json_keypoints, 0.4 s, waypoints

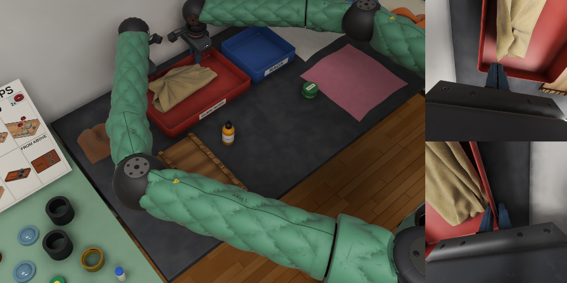R 1037 19 18, 5 1 -100, 100 0 5, 13. L 988 259 82, 0 0 -100, -100 0 0, 1. Base. Camera 106 683 1091, 46 -37 -81, -62 -78 0
{"right": {"points": [1030.7, 18.5, 137.8, 1020.8, 19.4, 17.1, 1053.6, 19.4, 18.9]}, "left": {"points": [987.8, 259.2, 202.3, 977.1, 259.1, 82.3, 998.4, 259.2, 82.3]}, "base": [0.0, 0.0, 0.000]}

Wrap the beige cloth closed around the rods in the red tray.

{"right": {"points": [1030.5, 18.7, 135.8, 1020.6, 19.4, 15.1, 1053.5, 19.5, 16.9]}, "left": {"points": [987.9, 259.2, 202.2, 976.3, 259.1, 82.2, 999.4, 259.2, 82.2]}, "base": [0.1, 0.0, 0.000]}
